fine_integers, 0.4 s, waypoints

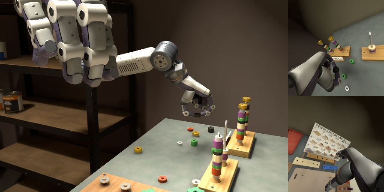R 633 53 356, 0 0 -100, 100 0 0, 96, tips 15 -12 123, 21 106 124, 4 106 125, -13 107 122, -28 104 102. L 398 610 104, 0 0 -100, -56 -83 0, 9, tips 18 -30 106, 18 -63 108, 6 -45 63, -11 -43 56, -22 -42 51. Camera 870 -72 387, -70 67 -25, 69 72 0
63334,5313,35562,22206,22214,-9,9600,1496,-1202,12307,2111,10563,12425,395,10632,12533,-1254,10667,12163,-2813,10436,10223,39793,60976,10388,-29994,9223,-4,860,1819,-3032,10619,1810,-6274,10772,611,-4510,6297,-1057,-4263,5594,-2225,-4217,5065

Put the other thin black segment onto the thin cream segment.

63329,5319,35564,22213,22220,-4,9600,1492,-1200,12307,2112,10562,12425,393,10631,12533,-1256,10665,12164,-2814,10435,10224,53657,54169,15207,-30007,9244,-37,0,1785,-3243,10478,1888,-5769,10579,614,-4447,6292,-1079,-4284,5583,-2184,-4218,5049
